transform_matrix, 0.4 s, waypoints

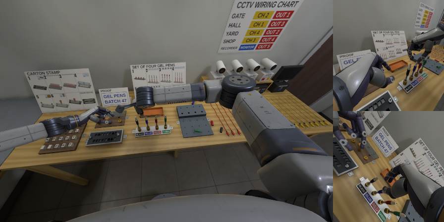R 542 86 179, 0 0 -100, 92 39 0, 18, tips 15 30 124, 23 64 125, 6 64 125, -10 40 66, -22 39 59. L 533 249 175, 3 -73 -68, -92 24 -30, 10, tips 15 -29 124, 15 -64 125, 7 -44 74, -10 -40 66, -21 -39 60. Base. Head -7 49. Camera 128 -9 657, 66 -8 -75, -12 -99 0
right matrix: -0.393 0.919 0.003 0.542 0.919 0.393 -0.004 0.086 -0.005 0.002 -1.000 0.179; gripper: 0.018; thumb: 0.015 0.030 0.124; index: 0.023 0.064 0.125; middle: 0.006 0.064 0.125; ring: -0.010 0.040 0.066; little: -0.022 0.039 0.059
left matrix: -0.386 -0.922 0.029 0.533 -0.636 0.243 -0.732 0.249 0.668 -0.301 -0.681 0.175; gripper: 0.010; thumb: 0.015 -0.029 0.124; index: 0.015 -0.064 0.125; middle: 0.007 -0.044 0.074; ring: -0.010 -0.040 0.066; little: -0.021 -0.039 0.060
base: 0.000 0.000 0.000
head: -0.120 0.849

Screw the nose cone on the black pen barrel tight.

right matrix: -0.792 0.611 0.001 0.542 0.611 0.792 -0.002 0.092 -0.002 -0.001 -1.000 0.180; gripper: 0.019; little: -0.021 0.039 0.060
left middle: 0.006 -0.044 0.073
